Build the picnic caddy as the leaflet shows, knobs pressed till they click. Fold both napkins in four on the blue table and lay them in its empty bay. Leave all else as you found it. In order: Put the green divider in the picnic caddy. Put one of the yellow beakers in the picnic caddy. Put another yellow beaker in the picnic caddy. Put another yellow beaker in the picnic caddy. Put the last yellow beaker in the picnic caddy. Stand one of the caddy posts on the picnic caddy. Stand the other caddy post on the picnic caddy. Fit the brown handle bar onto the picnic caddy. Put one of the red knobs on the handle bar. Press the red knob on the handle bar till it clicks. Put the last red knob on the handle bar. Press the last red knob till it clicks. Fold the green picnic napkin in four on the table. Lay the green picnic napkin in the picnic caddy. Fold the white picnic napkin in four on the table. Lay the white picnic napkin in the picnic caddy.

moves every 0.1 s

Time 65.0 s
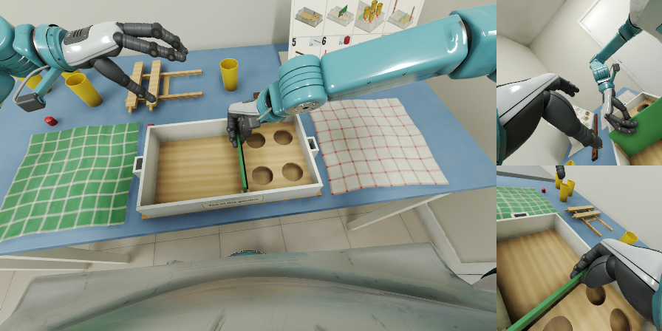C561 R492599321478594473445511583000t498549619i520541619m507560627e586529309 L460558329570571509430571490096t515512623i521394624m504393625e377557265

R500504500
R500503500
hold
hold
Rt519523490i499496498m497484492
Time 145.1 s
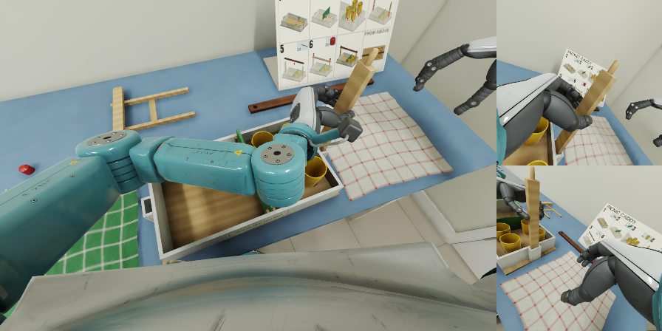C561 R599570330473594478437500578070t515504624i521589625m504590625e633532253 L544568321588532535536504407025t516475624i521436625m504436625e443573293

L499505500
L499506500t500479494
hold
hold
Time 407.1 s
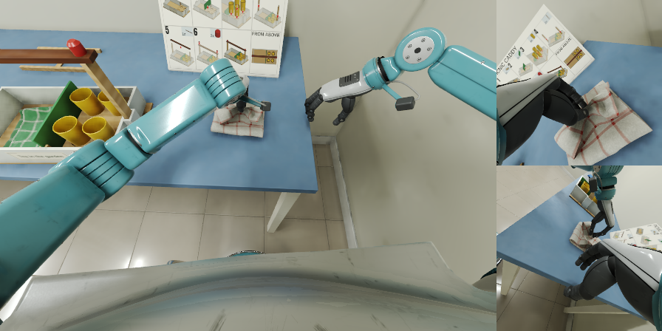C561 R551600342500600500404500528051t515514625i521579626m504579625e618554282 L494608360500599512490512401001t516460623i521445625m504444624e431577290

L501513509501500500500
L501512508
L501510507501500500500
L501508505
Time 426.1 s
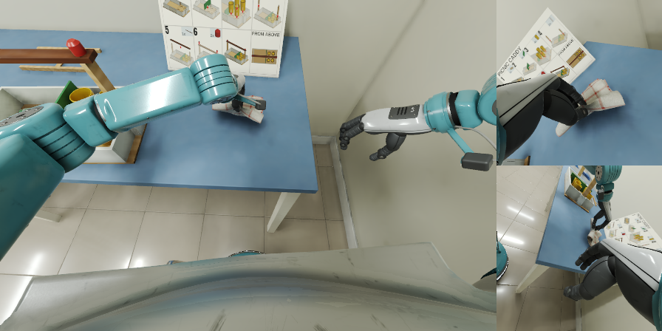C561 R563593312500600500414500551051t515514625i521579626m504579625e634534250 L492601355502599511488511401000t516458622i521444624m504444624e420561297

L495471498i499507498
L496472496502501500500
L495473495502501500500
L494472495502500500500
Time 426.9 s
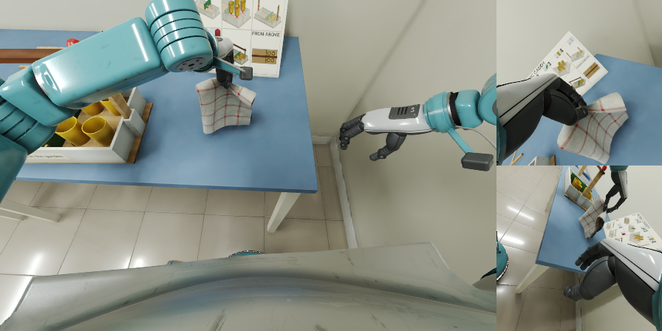C561 R563593312500600500414500551051t515514625i521579626m504579625e634534250 L485577351503598517486518403000t516458622i521444624m505444624e411551297

L480484487501500500500
L478487487501500500500
L477488486501501500500
L477489486501501500500
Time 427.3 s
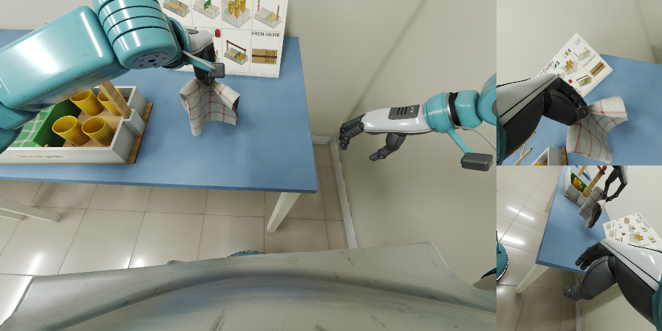C561 R563593312500600500414500551051t515514625i521579626m504579625e634534250 L476571345503598519485519403000t516458622i521444624m505444624e402548293

L477489486501500500500
L477490486501500500500
L477489486501500500500
L478489486501501500500
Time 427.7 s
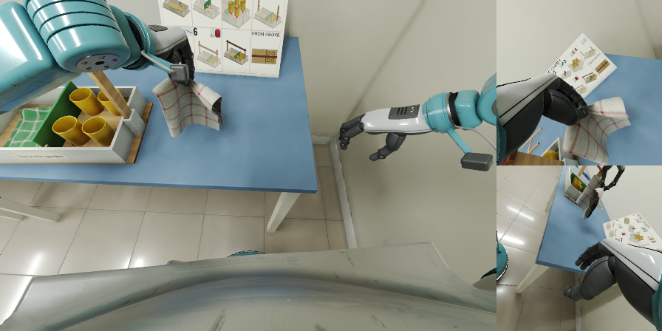C561 R563593312500600500414500551051t515514625i521579626m504579625e634534250 L466566339503598521485522403000t516458622i521444624m505444624e392547287

L479490487e479491483
L481491488501500500500
L485492490
L490495493
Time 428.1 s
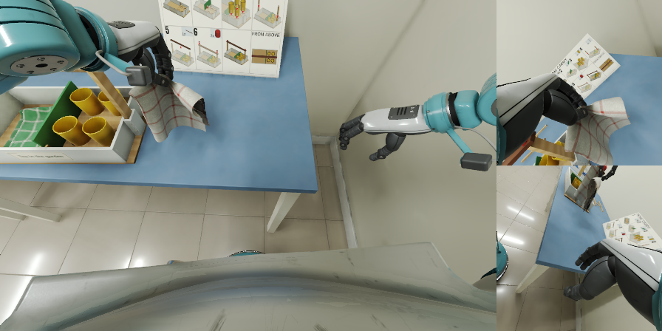C561 R563593312500600500414500551051t515514625i521579626m504579625e634534250 L458562334504597523485523404000t516458622i521444624m505444624e385544280

L495498497
hold
hold
hold
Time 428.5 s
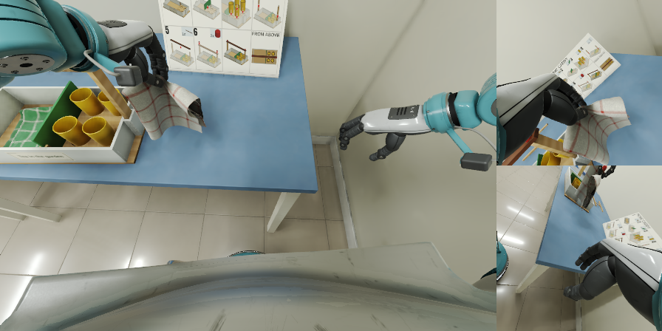C561 R563593312500600500414500551051t515514625i521579626m504579625e634534250 L456562333504597523485523404000t516458622i521444624m505444624e383544279

hold
B494505502
B482513505
B470522508
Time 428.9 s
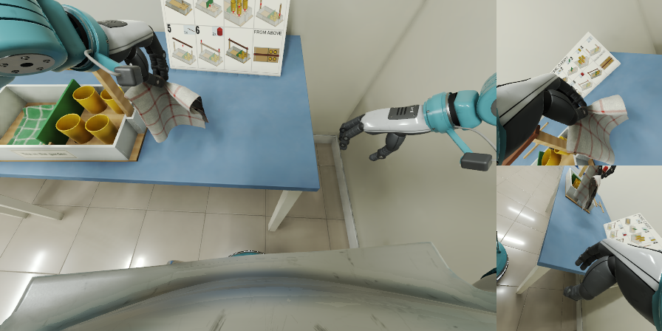C561 R563593311500600500414500551051t515514625i521579626m504579625e633534249 L456562333503597522485523404000t516458622i521444624m505444624e383544278

B462528510
B458530511
B459529511
L500500500 B466525509
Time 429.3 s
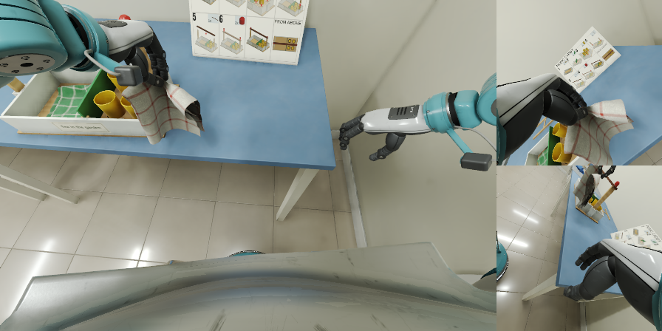C561 R563593312500600500414500551051t515514625i521579626m504579625e634534250 L456562333504597523485523404000t516458622i521444624m505444624e384544279

B477517507
B490508503
B500505501
B506511502
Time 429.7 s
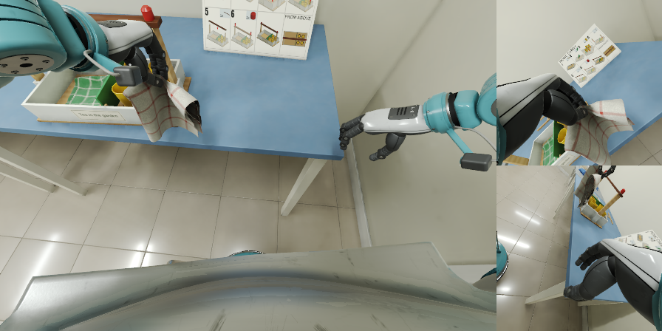C561 R563593312500600500414500551051t515514625i521579626m504579625e634534250 L456562333504597523485523404000t516458622i521444624m505444624e383544279

B509522504
B512533506
B515543508
B517550510
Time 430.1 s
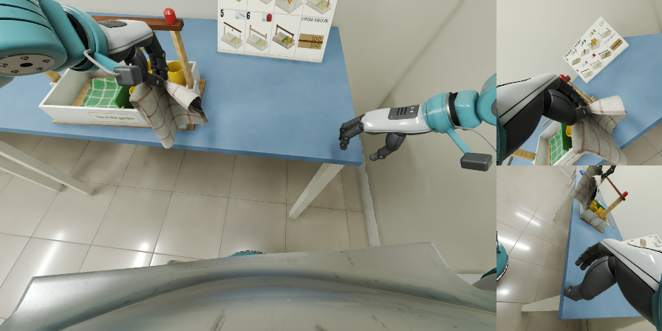C561 R563593312500600500414500551051t515514625i521579626m504579625e634534250 L456562333503597523485523404000t516458622i521444624m505444624e383544279

B518555510
B519558511
B520560511
B521560511
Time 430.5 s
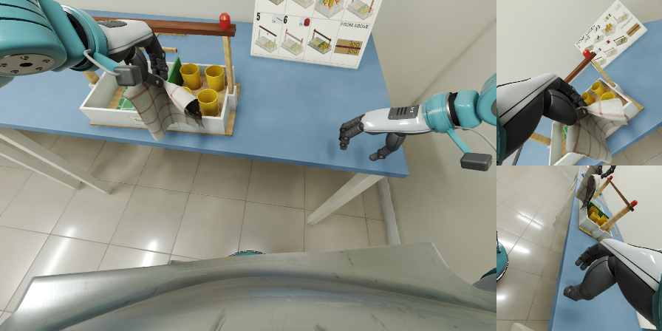C561 R563593312500600500414500551051t515514625i521579626m504579625e634534250 L456562333504597523485523404000t516458622i521444624m505444624e383544279

L500500500 B520558511
B518554510
B517549509
B515541508
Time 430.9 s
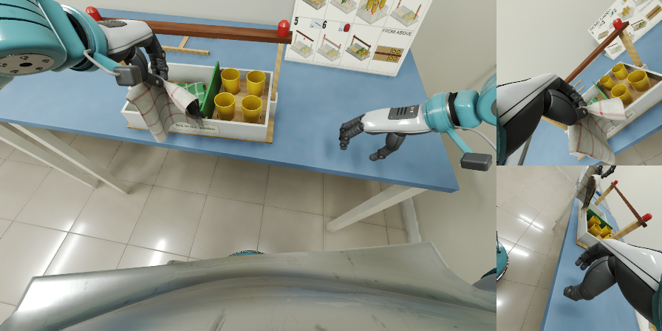C561 R563593312500600500414500551051t515514625i521579626m504579625e634534250 L456562333504597523485523404000t516458622i521444624m505444624e384544279

B511533506
B508523504
B505513503
hold
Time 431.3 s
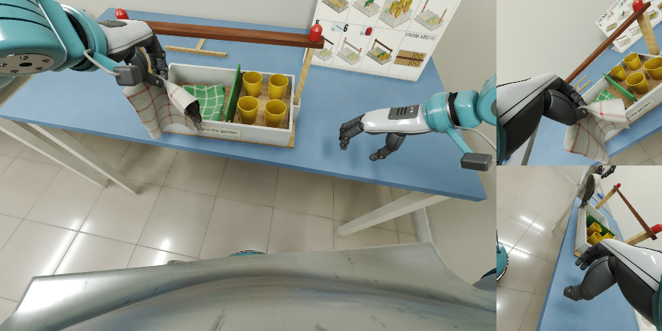C561 R563593312500600500414500551051t515514625i521579626m504579625e634534250 L456562333504597523485523404000t516458622i521444624m505444624e384544279

hold
hold
hold
hold
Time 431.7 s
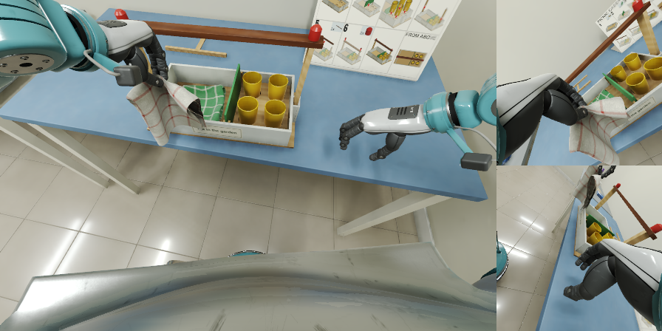C561 R563593312500600500414500551051t515514625i521579626m504579625e634534250 L456562333504597523485523404000t516458622i521444624m505444624e383544279

hold
hold
hold
hold
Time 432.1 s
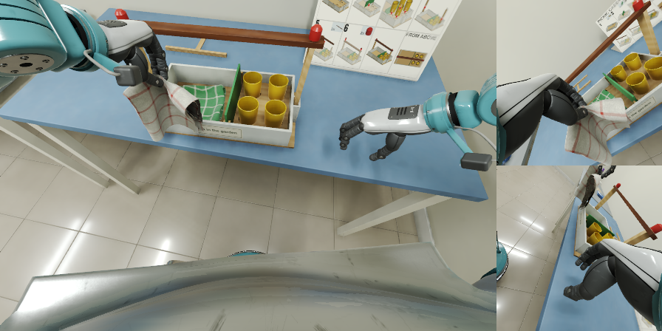C561 R563593312500600500414500551051t515514625i521579626m504579625e634534250 L456562333504597523485523404000t516458622i521444624m505444624e383544279

hold
hold
hold
hold
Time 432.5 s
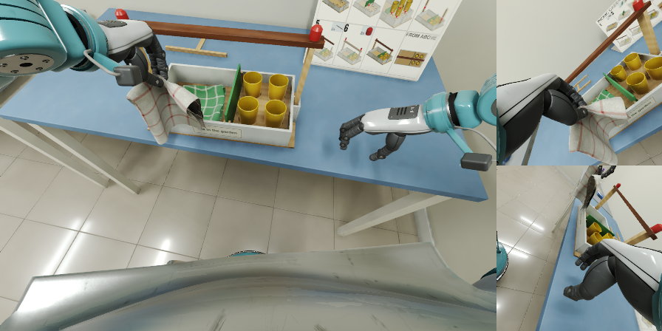C561 R563593312500600500414500551051t515514625i521579626m504579625e634534250 L456562333504597523485523404000t516458622i521444624m505444624e383544279

hold
hold
hold
hold
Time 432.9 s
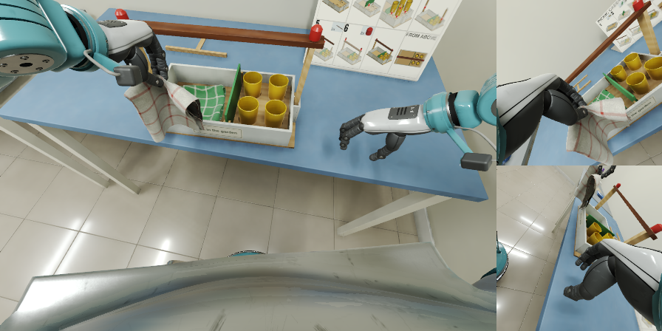C561 R563593312500600500414500551051t515514625i521579626m504579625e634534250 L456562333504597523485523404000t516458622i521444624m505444624e383544279

hold
L499505501501501500500
L499510503502501500500
L498515505503502499500
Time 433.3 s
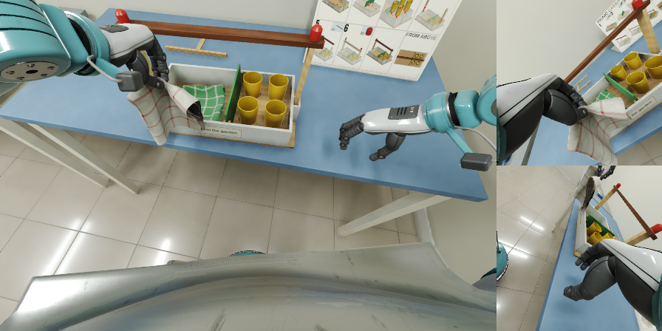C561 R563593312500600500414500551051t515514625i521579626m504579625e634534250 L456564334504597524484524404000t516458622i521444624m505444624e383545278

L498519506503503499500
L498520506503503499500
L498520508504503499500
L499519510505502499500
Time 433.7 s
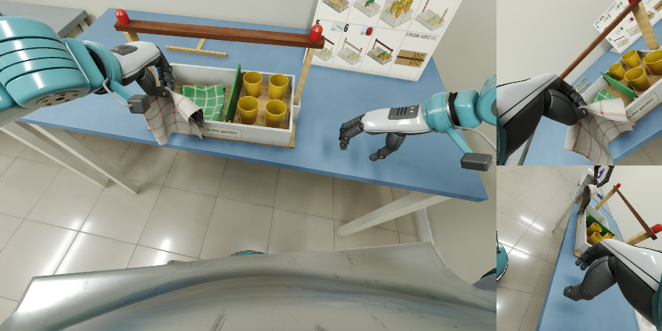C561 R563593312500600500414500551051t515514625i521579626m504579625e634534250 L455572337506596529480529407000t516458622i521444624m505444624e380550273

L500518511504501499500
L501516513504501499500
L502515514505500499500
L503515515504500499500
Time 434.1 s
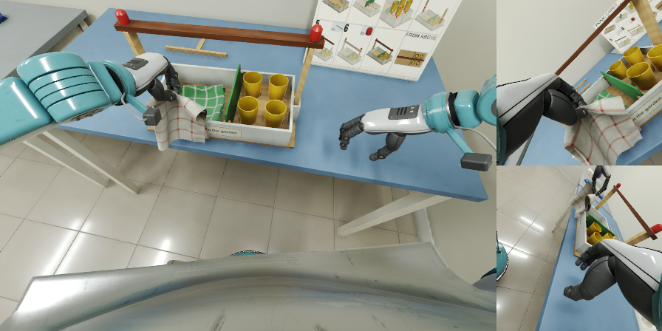C561 R563593312500600500414500551051t515514625i521579626m504579625e634534250 L456579342508593535479536409000t516458622i521444624m505444624e381555272

L502515515504500499500i500508497
L502514516504500499500
L503513516504500499500e506507503
L503512517503500499500
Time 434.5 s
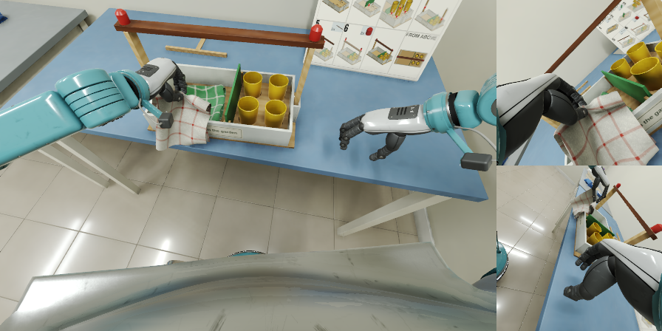C561 R563593312500600500414500551051t515514625i521579626m504579625e634534250 L457585350509591540480541411000t516458622i521444624m505444624e383560273

L503511517503500500500
L502511518503500500500
L502511518
L503511518502500499500
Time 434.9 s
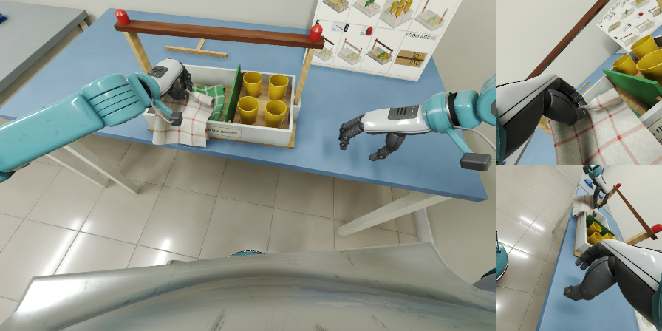C561 R563593312500600500414500551051t515514625i521579626m504579625e634534250 L458590357510590543480544412000t516458622i521444624m505444624e387563275

L503511518503500499500
L503510518
L503510518
L503509519
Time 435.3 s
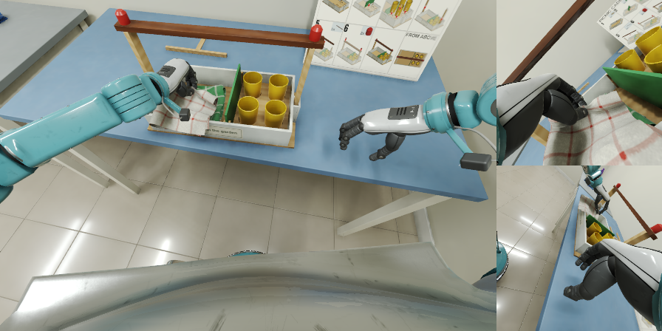C561 R563593312500600500414500551051t515514625i521579626m504579625e634534250 L459595365510589545480546414000t516458622i521444624m505444624e391566278

L503509519499500500500
L503509519498500500500e511497513
L502509519498500501500
L503508520498500501500
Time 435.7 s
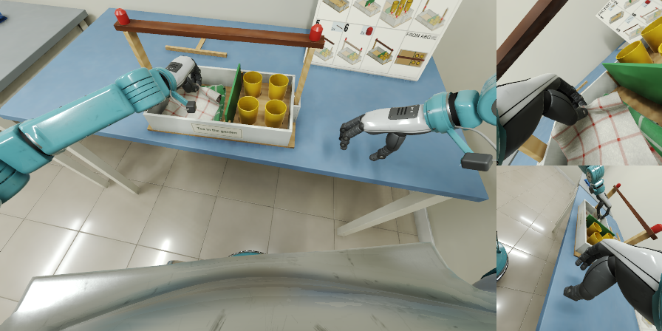C561 R563593312500600500414500551051t515514625i521579626m504579625e634534250 L460599374510590543480544412000t516458622i521444624m505444624e396565282

L503509519498500500500
L502509518497500501500
L502509516496500501500
L503506512497500501500
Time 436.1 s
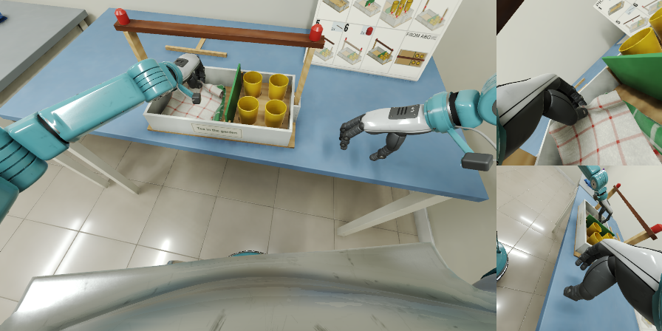C561 R563593312500600500414500551051t515514625i521579626m504579625e634534250 L462603381509592538479539410000t516458622i521444624m505444624e402564288

L502505508498499501500
L500503504
L500501501500500500500
hold
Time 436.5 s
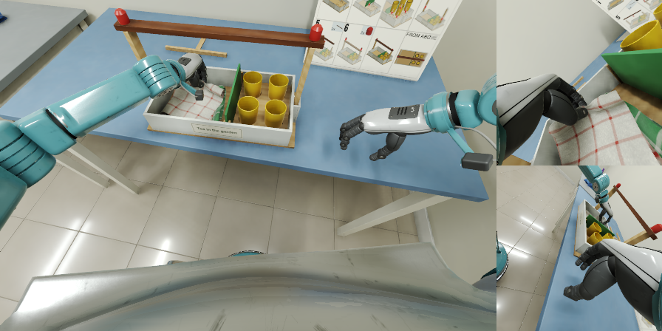C561 R563593312500600500414500551051t515514625i521579626m504579625e634534250 L462604383508593537480538410000t516458622i521444624m505444624e405564289

hold
L500500501499498500500
L500500502499496500500
L500501503499494500500
L500502503498493500500
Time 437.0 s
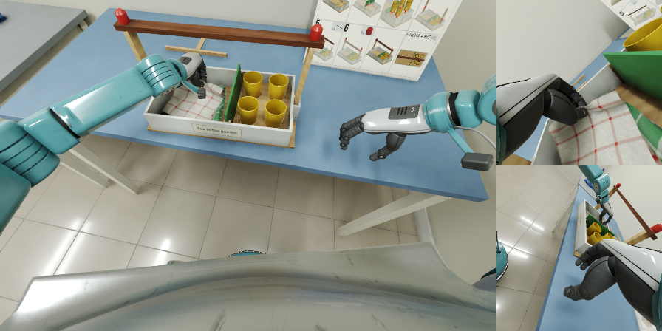C561 R563593312500600500414500551051t515514625i521579626m504579625e634534250 L462604384506593536484536408000t516458622i521444624m505444624e406564290

L501501503497493500500
L501501503498492501500
L501502503498492501500
L500504503497492500500
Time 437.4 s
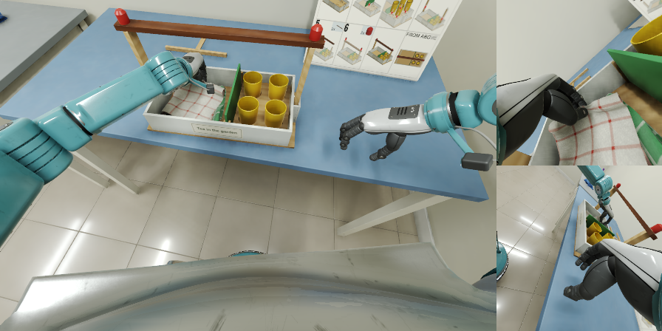C561 R563593312500600500414500551051t515514625i521579626m504579625e634534250 L462605385502594533495533406000t516458622i521444624m505444624e411565292

L500504503498493500500
L500505503498494500500
L501504502498495500500
L500503501499496500500
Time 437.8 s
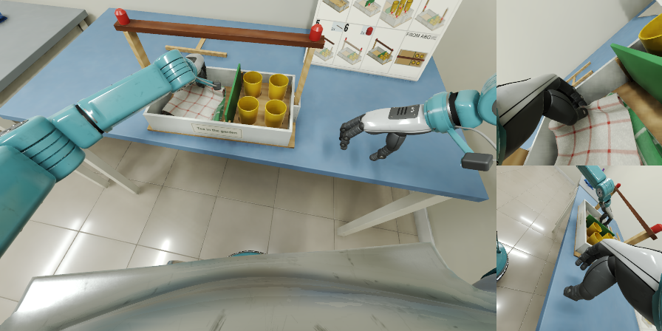C561 R563593312500600500414500551051t515514625i521579626m504579625e634534250 L462607386499596529504530405000t516458622i521444624m505444624e415565293

hold
hold
hold
L499503499
L499505498i499507498
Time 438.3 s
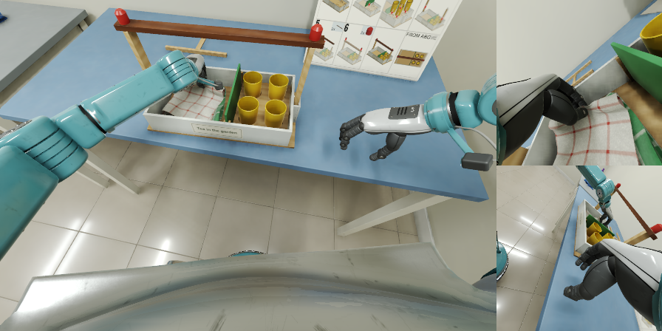C561 R563593312500600500414500551051t515514625i521579626m504579625e634534250 L462608386499596529505529405000t516458622i521444624m505444624e415566293

Lt500497499i500502499m500498500
L500501499t500509501i500493500m500491501
L500500499t500517502i500486501m500486502e498496501
L500500498t500518502i500486501e498496500
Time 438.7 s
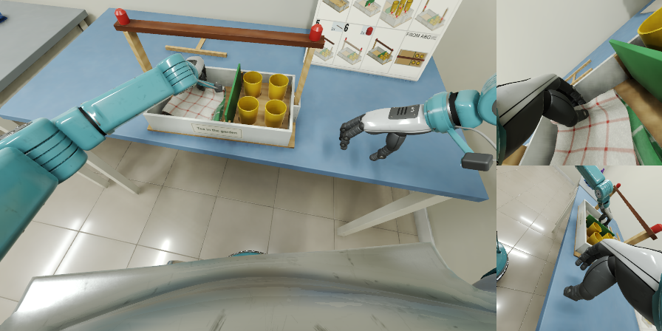C561 R563593312500600500414500551051t515514625i521579626m504579625e634534250 L462609386499596529506529405012t516465623i521439624m505437625e415566293

L500500498e499499500
hold
L500500499
hold
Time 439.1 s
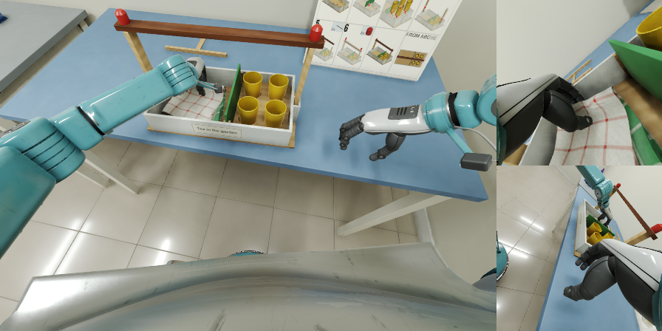C561 R563593312500600500414500551051t515514625i521579626m504579625e634534250 L462609385499596529505529405032t515477624i521430625m505430626e414566293

L499500498
L499499498
L500495498501501500500
L500489498503503500500
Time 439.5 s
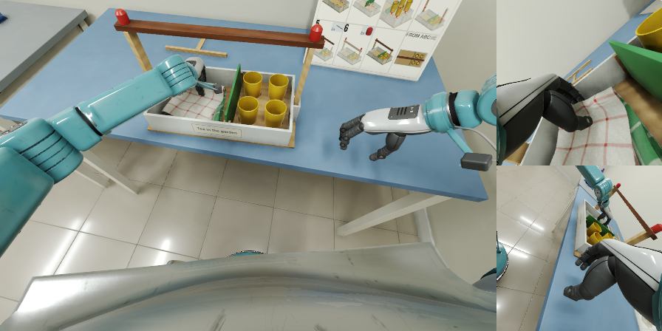C561 R563593312500600500414500551051t515514625i521579626m504579625e634534250 L462608384499595530505530405032t515477624i521430625m505430626e413566292

L499484495506505500500
L499482492507506500500
L498485487507506500500
L498488483506506500500
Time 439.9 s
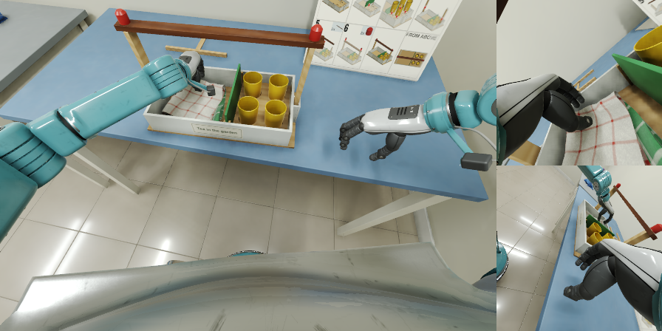C561 R563593312500600500414500551051t515514625i521579626m504579625e634534250 L461601381501592539497539408032t515477624i521430625m505430626e406566289

L498492484504505500500
L499495488503503500500
L500498494
hold
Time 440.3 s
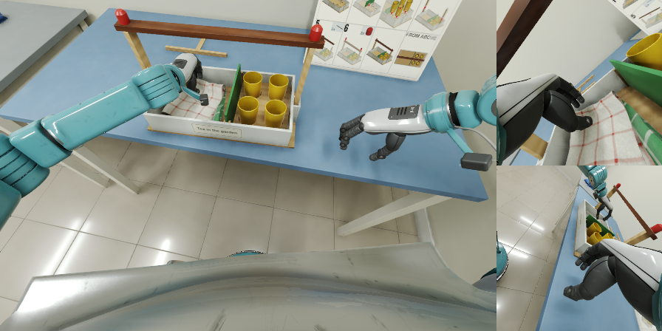C561 R563593312500600500414500551051t515514625i521579626m504579625e634534250 L461598376504590543493544410032t515477624i521430625m505430626e401566285

hold
Rt500498500i500502500m500502500 L498498493501501500500t500501500i500499500m500498499
Rt500492500i500508500m500508500 L496495485502502500500t500502500i500498500m500497499
Rt500487500i500513500m500513500 L494493477502503500500t500508500i500493500m500492500e481497487
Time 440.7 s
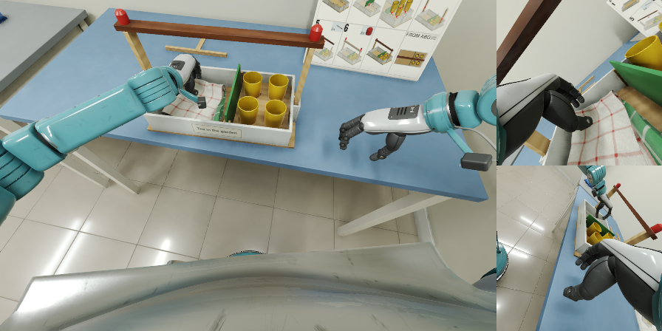C561 R563593312500600500414500551055t515512625i521582626m504582625e634534250 L460597373504589545491545411034t515477624i521429625m505429625e398567283

Rt500483500i500517500m500517500 L494491472502503500500t500508500i500492500m500492500e478495485
Rt500482499i500518499m500518500 L493488471500502500500
Rt500486498i500514499m500515500 L492487472497502500500
L491485473495502500500
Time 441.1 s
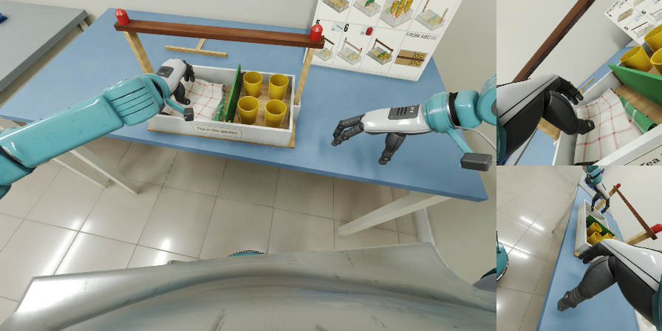C561 R563593312500600500414500551096t515491624i521604625m504603626e634534250 L457592361506589545488545411049t515485624i521421625m504421625e390564277

L491485473495501501500
L490485474495501501500
L489487474495502501500t500503500i500498500m500498500
L487487474493502501500t500508500i500492500m500492500
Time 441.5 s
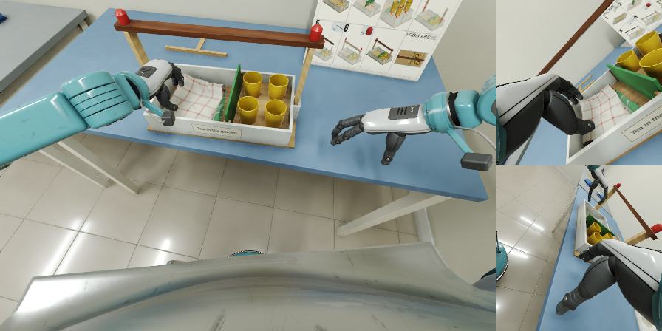C561 R563593312500600500414500551096t515488623i521605625m504606626e634534250 L453586349506592538486539409050t515486624i521421625m504421625e382558272

L486488474491502501500t500513500i500487500m500487500
L485490474490503502500t500517500i500483500m500483500e484478487
L484491475490503502500t500518499i500483499m500482500
L485492477490503502500t500515498i500487499m500485500
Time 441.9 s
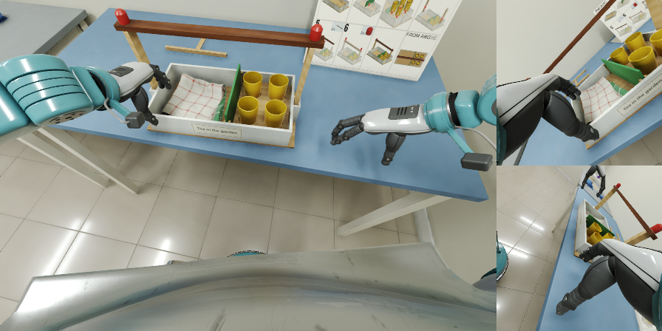C561 R563593312500600500414500551096t515488623i521605625m504606626e634534250 L446582337505597525481526405086t515503625i521402625m504403625e375550266

L486492479491503502500i500492499
L489494484493502501500
L493496489495501501500
L496498494t500501500
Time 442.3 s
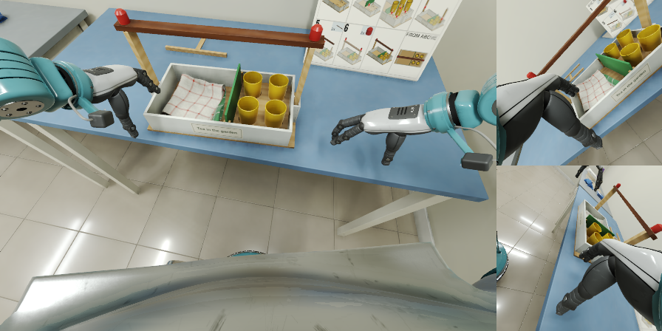C561 R563593312500600500414500551096t515488623i521605625m504606626e634534250 L441579329503599515478515404096t515512623i521394624m504394625e372545261

L498499498499500500500
L500500500
hold
hold
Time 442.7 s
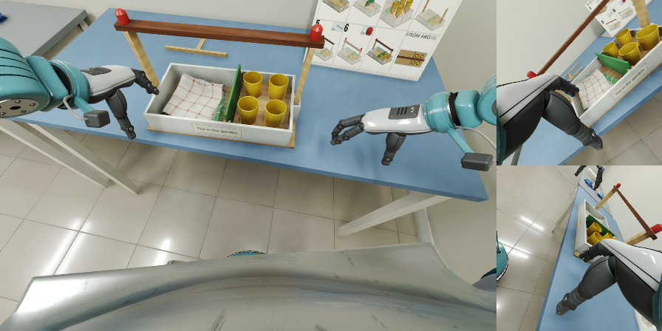C561 R563593312500600500414500551096t515488623i521605625m504606626e634534250 L441579329503599514478514404096t515512623i521394624m504394625e372545261

hold
L500501504501500500500t500490501i500505501m500505500
L500502508502499500500
L501504511503499499500t500491501i500505501m500505500
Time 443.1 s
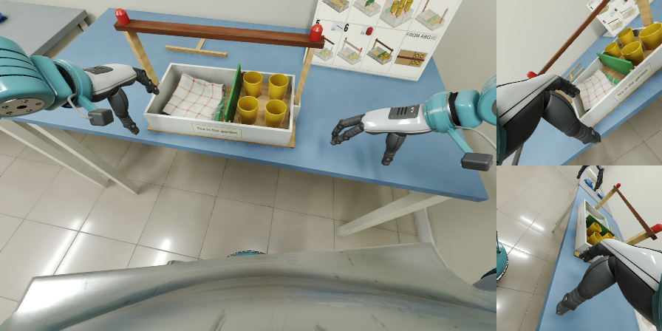C561 R563593312500600500414500551096t515488623i521605625m504606626e634534250 L441579331503599516479516404090t515504624i521399625m504398625e372546261

L502505513504499499500t500493500i500505500m500505500
L502505514505498499500t500493500i500505500m500505500
L502504515505498499500t500494500i500504500m500505500
L502505515504498499500t500493500i500504500m500505500
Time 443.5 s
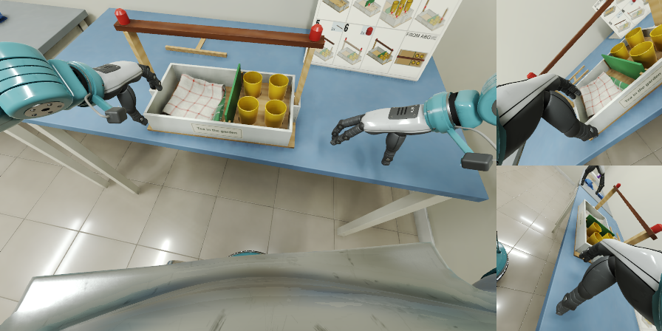C561 R563593312500600500414500551096t515488623i521605625m504606626e634534250 L442581338504597522482523404078t515497624i521405625m504404625e373548263

L502505514504499499500t500493500i500505500m500505500
L502505514505499499500t500493500m500505500
L502505514505498499500t500494500i500504500m500505500
L503505514505498499500t500495500i500505500m500505500
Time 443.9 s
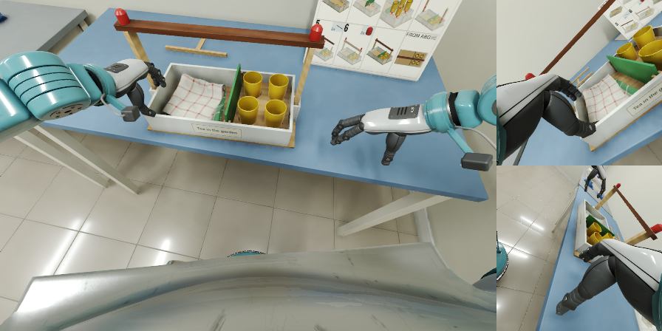C561 R563593312500600500414500551096t515488623i521605625m504606626e634534250 L443584344505596529484529406064t515489624i521410625m504410625e375552265

L502505515505498500500t500496500m500505500
L502506514504499500500t500497500i500505500m500505500
L502507514504499499500t500497500i500505500m500505500
L502507514504500499500t500497500i500505500m500505500
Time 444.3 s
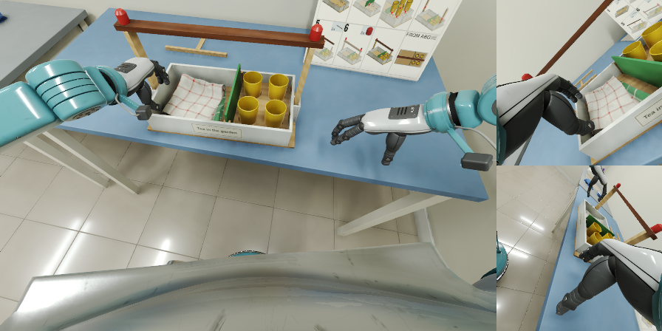C561 R563593312500600500414500551096t515488623i521605625m504606626e634534250 L444586351506594535486535407054t515485624i521416625m505416625e378555268

L502507514503500500500t500497500i500505500m500505500e505503505
L501507514503500500500t500497500i500505500m500505500
L502508513503500499500t500497500i500505500m500505500
L502509513502500499500t500497500i500505500m500505500
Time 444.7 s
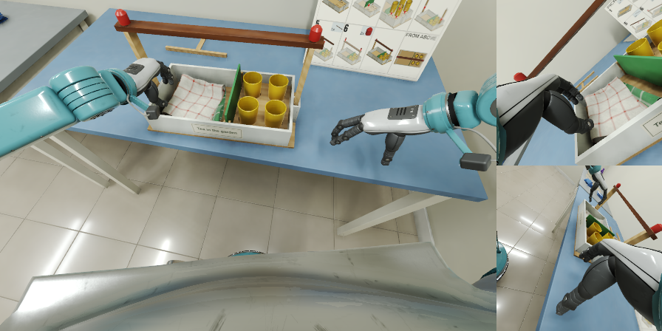C561 R563593312500600500414500551096t515488623i521605625m504606626e634534250 L445590357506592538486539409045t515482624i521422625m505422625e380558270

L502508513503500500500t500497500i500505500m500505500
L502508513503500500500t500497500i500505500m500505500
L502508513503500500500t500497500i500505500m499505500
L502508514503500499500t500497500i500505500m499505500
